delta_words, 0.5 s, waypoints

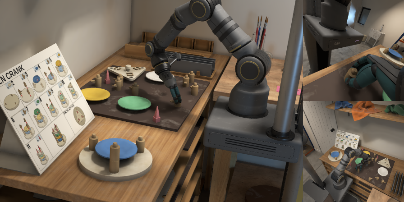R 144 679 1660, 41 91 4, 10 0 -99, 21, tips 13 23 104, 17 56 105, 3 57 105. Base. Camera 1589, 2 39 92, 100 -6 0

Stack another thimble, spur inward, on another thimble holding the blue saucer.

R left 21 up 63 near 58 ccw 1 close 15t501513496i499490497m500495498 B500500500
